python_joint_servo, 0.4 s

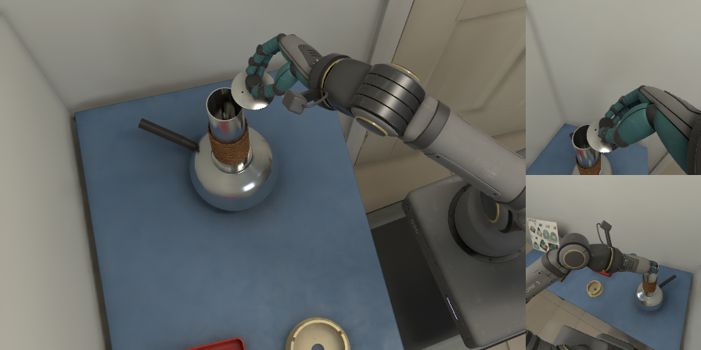R joints -81 32 -132 96 11 56 71, 403 -231 386, 62 -16 -77, -24 -97 0, 16, tips 13 24 104, 18 53 105, 3 51 105. Torso joints 472. Base. Camera 533 149 1225, -10 -29 -95, -93 35 -1
arm.servo_j([-1.407, 0.564, -2.312, 1.668, 0.187, 0.971, 1.234])
arm.gripper.move(0.016)
arm.move_thumb(0.013, 0.024, 0.104)
arm.move_index(0.018, 0.053, 0.105)
arm.move_middle(0.003, 0.051, 0.105)
torso.move(0.472)
base.move(0.000, 0.000, 0.000)

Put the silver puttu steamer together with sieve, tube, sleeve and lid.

arm.servo_j([-1.262, 0.514, -2.118, 1.594, 0.140, 0.948, 1.309])
arm.gripper.move(0.001)
arm.move_thumb(0.014, 0.034, 0.101)
arm.move_index(0.017, 0.045, 0.103)
arm.move_middle(0.004, 0.049, 0.104)
